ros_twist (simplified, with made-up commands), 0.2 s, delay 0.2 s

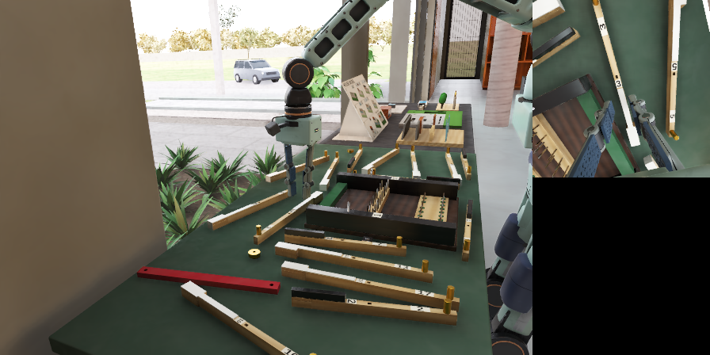R 572 271 57, 1 0 -100, 99 -16 1, 29. Base. Camera 234 1129 405, 42 -85 -32, -90 -43 -5

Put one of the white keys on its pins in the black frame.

twist: {linear: {x: 0.009, y: 0.002, z: -0.065}, angular: {x: 0.00, y: 0.00, z: 0.00}}
gripper: {position: 0.029}
cmd_vel: {linear: {x: 0.000, y: 0.000}, angular: {z: 0.00}}
